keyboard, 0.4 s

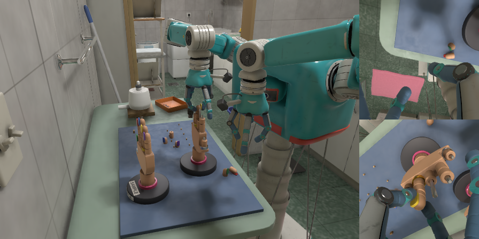R 55 302 760, -1 100 0, -92 -1 -38, 12, tips 0 -13 122, 76 0 122, 0 12 122, -81 0 120. L 176 325 602, 0 100 0, -94 0 33, 35, tips 0 24 123, 96 0 109, 0 -24 123, -92 0 113. Base. Camera 526, -1 41 91, 100 1 0

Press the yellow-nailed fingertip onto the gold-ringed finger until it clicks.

R> z5 thumb 0 -21 12 middle 0 28 18 ring 3 0 3 L> x1
